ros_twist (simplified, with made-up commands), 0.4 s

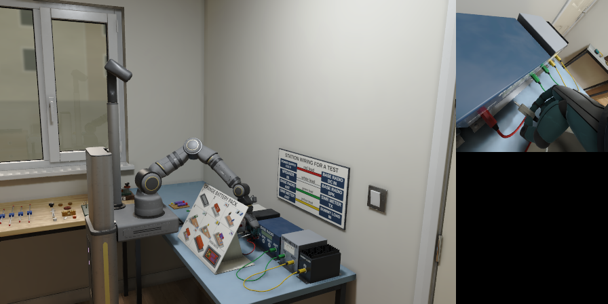R 464 -280 73, 6 27 -96, 10 -96 -26, 3, tips 15 27 90, 16 47 91, 6 38 53. Base. Camera -392 -1674 760, 45 87 -18, 89 -46 2

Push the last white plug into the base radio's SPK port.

twist: {linear: {x: 0.026, y: -0.002, z: -0.064}, angular: {x: 0.01, y: 0.01, z: -0.16}}
gripper: {position: 0.000}
thumb: {thumb_x: 0.000, thumb_y: 0.000, thumb_z: 0.000}
index: {index_x: 0.000, index_y: 0.000, index_z: 0.000}
middle: {middle_x: 0.000, middle_y: 0.000, middle_z: 0.000}
cmd_vel: {linear: {x: 0.000, y: 0.000}, angular: {z: 0.000}}
